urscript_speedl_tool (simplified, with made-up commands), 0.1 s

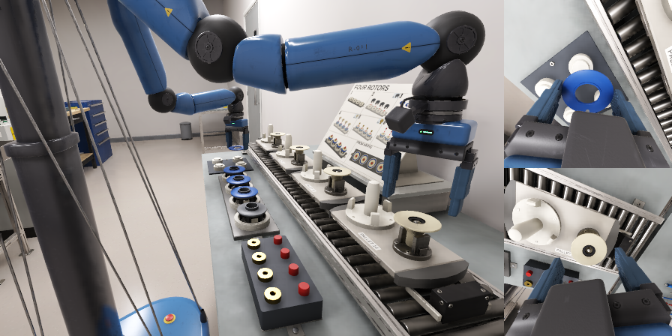R 263 184 391, 0 100 0, 67 0 -75, 84. L -74 283 1190, 0 100 0, 84 0 -55, 81. Base. Camera 322, -1 31 95, 100 3 0

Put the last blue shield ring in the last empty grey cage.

right: speedl(in_tool([0.000, 0.000, 0.000, 0.00, 0.00, 0.00]), a=5)
right: rq_move(28)
left: speedl(in_tool([-0.179, 0.146, -0.015, 0.00, 0.00, 0.00]), a=5)
left: rq_move(68)
set_base([0.000, 0.000, 0.00])
